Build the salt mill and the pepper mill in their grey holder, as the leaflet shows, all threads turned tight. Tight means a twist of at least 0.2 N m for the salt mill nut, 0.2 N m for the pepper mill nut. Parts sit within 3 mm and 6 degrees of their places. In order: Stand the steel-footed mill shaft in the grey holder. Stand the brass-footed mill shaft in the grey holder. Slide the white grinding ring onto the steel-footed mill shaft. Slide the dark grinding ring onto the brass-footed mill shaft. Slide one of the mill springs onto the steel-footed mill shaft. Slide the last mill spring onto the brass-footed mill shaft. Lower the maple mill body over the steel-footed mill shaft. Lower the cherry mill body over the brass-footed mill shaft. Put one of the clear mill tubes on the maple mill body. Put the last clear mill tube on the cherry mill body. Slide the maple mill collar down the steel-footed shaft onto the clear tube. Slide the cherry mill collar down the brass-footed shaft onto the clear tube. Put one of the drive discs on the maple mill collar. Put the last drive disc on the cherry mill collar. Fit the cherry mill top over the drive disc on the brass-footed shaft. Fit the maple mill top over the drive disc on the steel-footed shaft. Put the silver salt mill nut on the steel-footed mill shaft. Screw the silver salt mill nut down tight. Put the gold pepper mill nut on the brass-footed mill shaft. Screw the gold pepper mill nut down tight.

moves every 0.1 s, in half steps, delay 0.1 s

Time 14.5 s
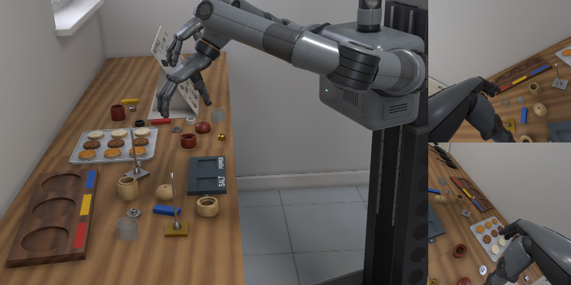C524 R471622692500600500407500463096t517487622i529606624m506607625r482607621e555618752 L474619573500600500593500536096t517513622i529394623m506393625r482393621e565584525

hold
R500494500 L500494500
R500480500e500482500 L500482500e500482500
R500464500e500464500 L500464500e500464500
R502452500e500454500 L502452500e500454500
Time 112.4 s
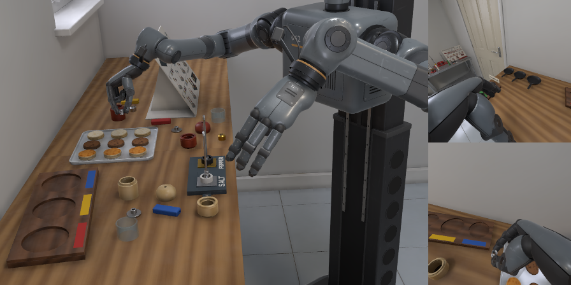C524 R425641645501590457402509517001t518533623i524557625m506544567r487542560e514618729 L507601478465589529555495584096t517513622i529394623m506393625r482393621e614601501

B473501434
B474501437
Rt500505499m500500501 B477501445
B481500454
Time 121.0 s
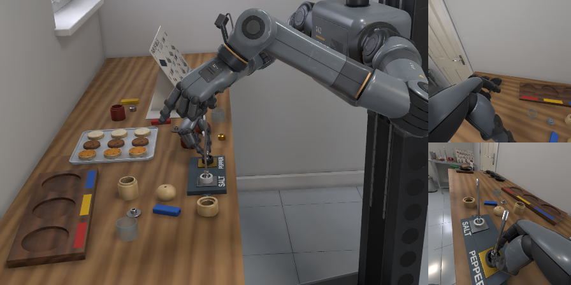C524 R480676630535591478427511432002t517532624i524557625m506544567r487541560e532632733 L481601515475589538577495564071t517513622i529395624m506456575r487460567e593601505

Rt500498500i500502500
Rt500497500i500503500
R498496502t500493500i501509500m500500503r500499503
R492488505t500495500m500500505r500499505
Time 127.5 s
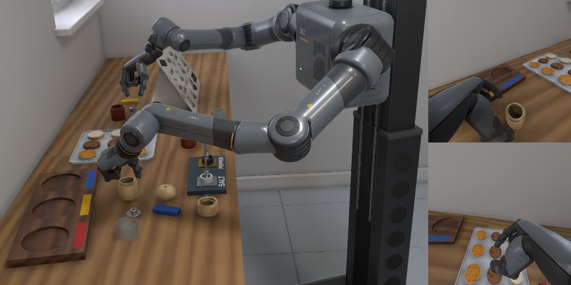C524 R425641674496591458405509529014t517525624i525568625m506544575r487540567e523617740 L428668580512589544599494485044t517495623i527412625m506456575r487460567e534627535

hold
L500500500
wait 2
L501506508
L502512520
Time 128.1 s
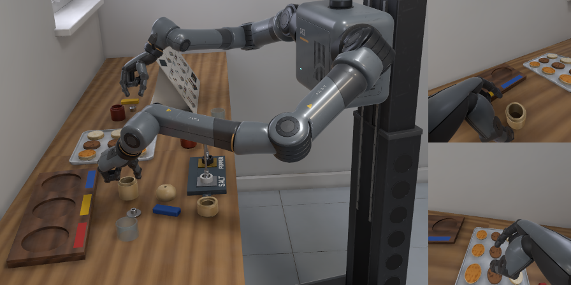C524 R425641674496591458405509529014t517525624i525568625m506544575r487540567e523617740 L428669580511589544599494486044t517495623i527412625m506456575r487460567e534627536

R500500500 L501518530
L502522534498500500500
L503528528
L502528518e501506506
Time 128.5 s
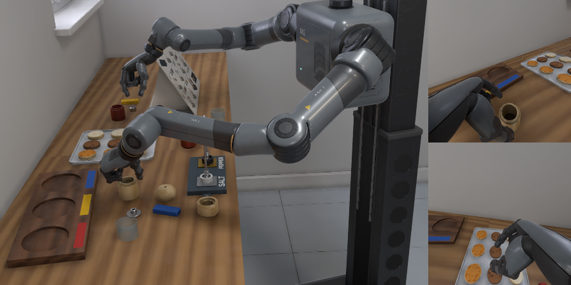C524 R425641674496591458405509529014t517525624i525568625m506544575r487540567e523617740 L428673587512589543599494485044t517495623i527412625m506456575r487460567e534629539

L501530508
L500528502
L500522500
L500514500
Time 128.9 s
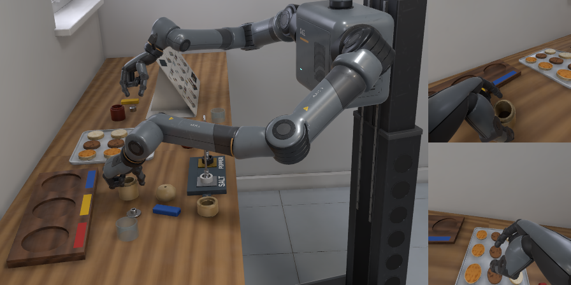C524 R425641674496591458405509529014t517525624i525568625m506544575r487540567e523617740 L429679588512589544599494486044t517495623i527412625m506456575r487460567e534630540

hold
hold
hold
hold
hold
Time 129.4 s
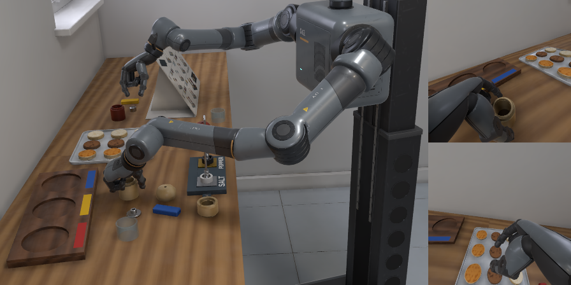C524 R425641674496591458405509529014t517525624i525568625m506544575r487540567e523617740 L429680588511589543599494486044t517495623i527412625m506456575r487460567e534631540

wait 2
Lt500495500i500504500
hold
Lt500495500i500505500
Lt500497500i500505500
Lt500497500i500505500
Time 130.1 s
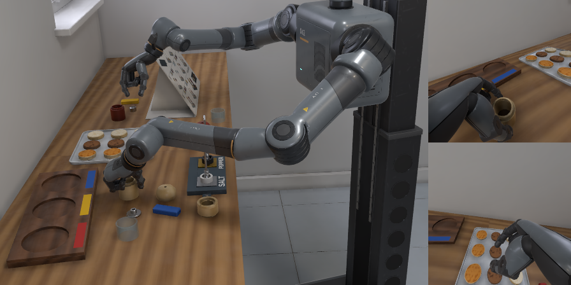C524 R425641674496591458405509529014t517525624i525568625m506544575r487540567e523617740 L429680588511589543599494486036t517489624i527418625m506456575r487460567e534631540

Li500505500
Lt500498500i500505500
Lt500501500i500501500
Lt500495500i500505499m500500499r500500499
Lt500490499i499510498m500500497r500500497
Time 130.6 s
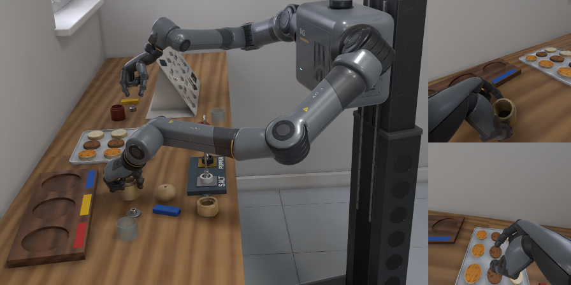C524 R425641674496591458405509529014t517525624i525568625m506544575r487540567e523617740 L428680588511589543599494486033t517489624i526422625m506456575r487460567e534631540

Lt500487499i499512498
Lt501487499m500500497r500500497
Lt502486498i499513498m500500497r500500497
Lm500500497r500500497
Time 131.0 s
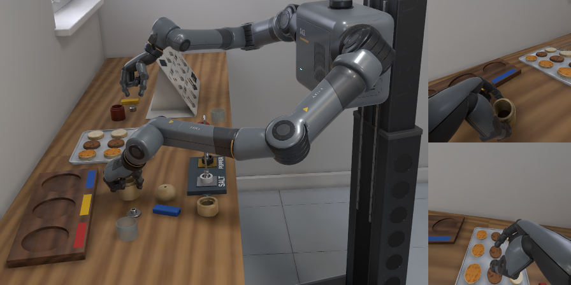C524 R425641674496591458405509529014t517525624i525568625m506544575r487540567e523617740 L429680588511589543599494486031t516487623i526423625m506456571r487460563e534631540

Lt503486499m500500497r500500497
hold
Li499514498m500500497r500499497
L500496500
L500492500m500500497r500499498
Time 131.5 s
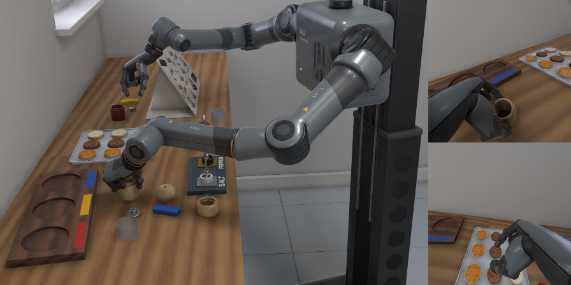C524 R425641674496591458405509529014t517525624i525568625m506544575r487540567e523617740 L429680588511589543599494486031t516486624i526423625m506456567r487459559e534631540

L502482500
L506468501m500499498r500499499
L519448506500502500500
L535430510500506500500
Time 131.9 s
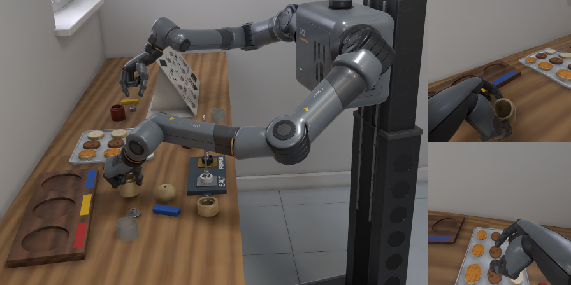C524 R425641674496591458405509529014t517525624i525568625m506544575r487540567e523617740 L429675588511589543599494486031t516487624i526423625m506456564r487458557e535630537

L550418513500510500500
L560412514502512500500
L564412515502512500500
L562410518500512498500e518474464
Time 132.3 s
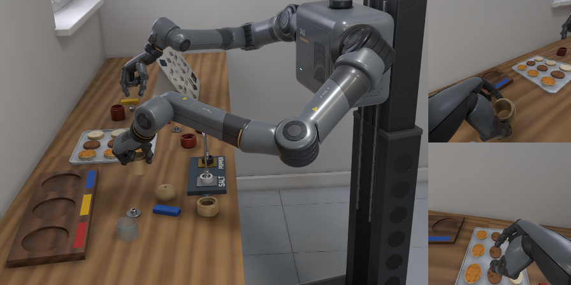C524 R425641674496591458405509529014t517525624i525568625m506544575r487540567e523617740 L440657591513589543598495479031t516487624i526423625m506455564r487458557e540627529

L564412517500512498500
L570420517502512498500
L582434514502512498500
L594448510500512498500
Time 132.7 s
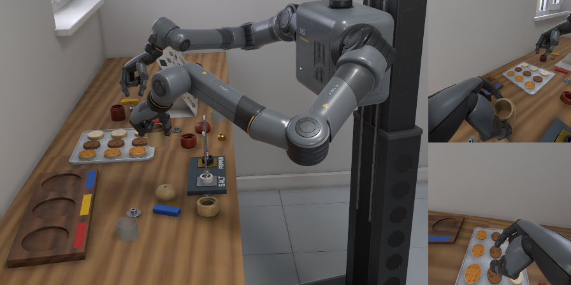C524 R425641674496591458405509529014t517525624i525568625m506544575r487540567e523617740 L455640595517589541596495471031t516487624i526423625m506455564r487458557e545623522

L599460508500512498500
L599468508502512498500
L583482507502510498500
L557498504500508498500
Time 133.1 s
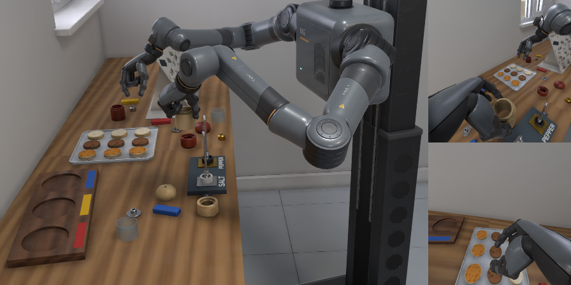C524 R425641674496591458405509529014t517525624i525568625m506544575r487540567e523617740 L476631596520589540593495464031t516487624i526423625m506455564r487458557e555622515

L530508503
L510514501
L502510500502502500500
hold
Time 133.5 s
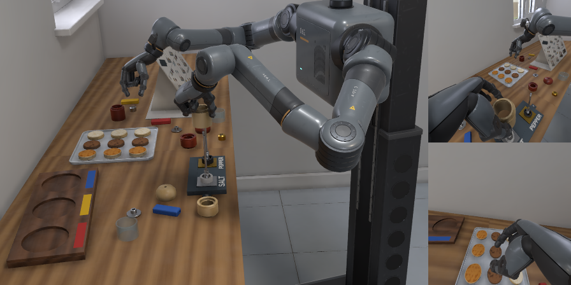C524 R425641674496591458405509529014t517525624i525568625m506544575r487540567e523617740 L482633597522589539592495461031t516487624i526423625m506455564r487458557e558623514

L500500500
hold
hold
L502512504
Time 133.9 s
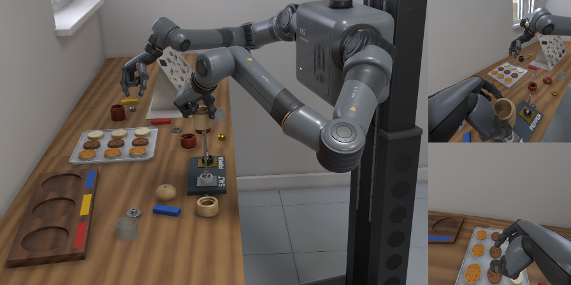C524 R425641674496591458405509529014t517525624i525568625m506544575r487540567e523617740 L482633597522589540592495461031t516487624i526423625m506455564r487458557e558623514

L505528506
L504554504
L504574502
L502586500
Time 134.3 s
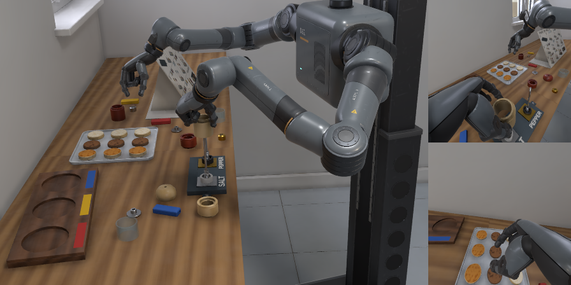C524 R425641674496591458405509529014t517525624i525568625m506544575r487540567e523617740 L483646598522589540592495460031t516487624i526423625m506455564r487458557e562628515

L500588500
L500582500
L500570500
L500548500
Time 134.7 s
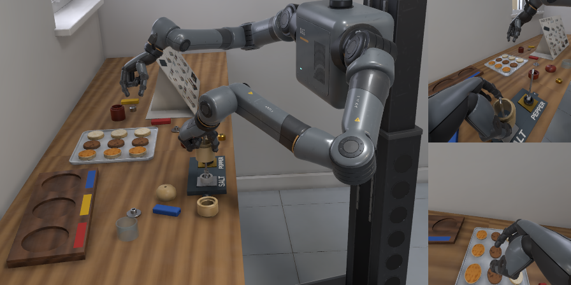C524 R425641674496591458405509529014t517525624i525568625m506544575r487540567e523617740 L482662598522589540592495460031t516487624i526423625m506455564r487458557e567633517

L502524500
L500510498t504486499m500500499r500499499
hold
hold
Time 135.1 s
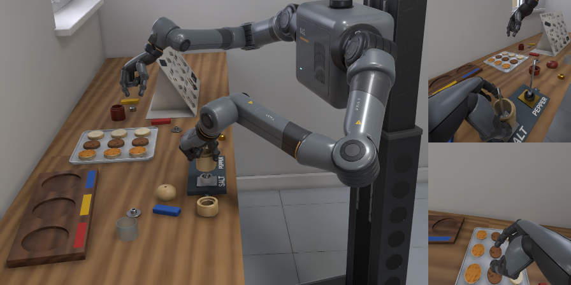C524 R425641674496591458405509529014t517525624i525568625m506544575r487540567e523617740 L482665598522589540592495461031t518487624i526423625m506455563r486457556e568635517

hold
hold
L500506500498500500500
L500514500
L500522500498500498500
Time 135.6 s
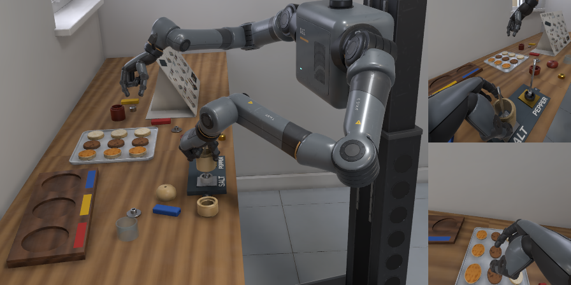C524 R425641674496591458405509529014t517525624i525568625m506544575r487540567e523617740 L482666598522589539592495461031t518487624i526423625m506455563r486457556e568635518

L500524500498500498500t501486498
L500522500
L500518500
L500514500
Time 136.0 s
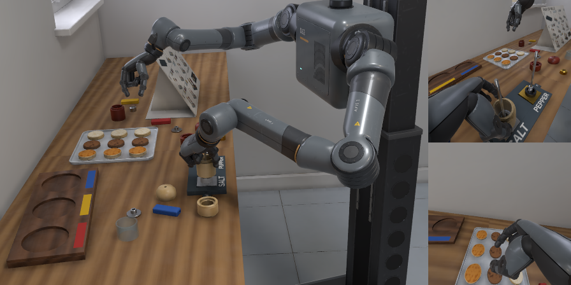C524 R425641674496591458405509529014t517525624i525568625m506544575r487540567e523617740 L482671598523590538592493461031t517487624i526423625m506455563r486457556e568636518

L500514500
L500516500
L500516500
L500512500
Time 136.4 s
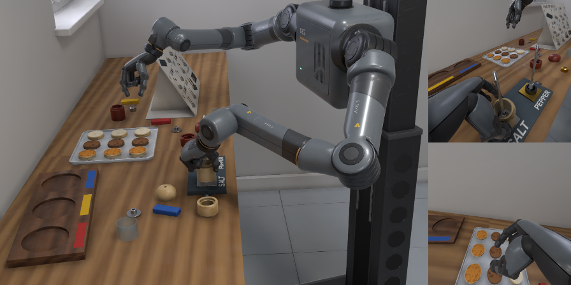C524 R425641674496591458405509529014t517525624i525568625m506544575r487540567e523617740 L482674598523590538592494461031t517487624i526423625m506455563r486457556e568637519

L500506500
hold
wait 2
L502502500
hold
